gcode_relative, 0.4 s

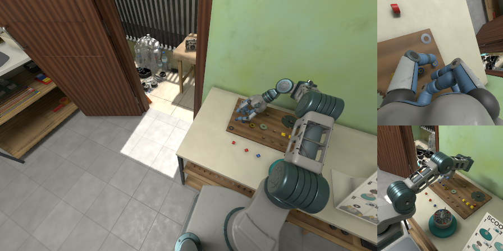R 623 138 865, -26 54 -80, 90 43 0, 34, tips 0 -27 157, -15 0 130, 0 26 157, 23 0 97. Base. Camera 7 193 1542, 51 23 -83, 41 -91 0

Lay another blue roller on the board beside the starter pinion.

G91 G1 X0.2 Y0.2 Z-5.0 A0.0 B0.0 C0.0 S34.2
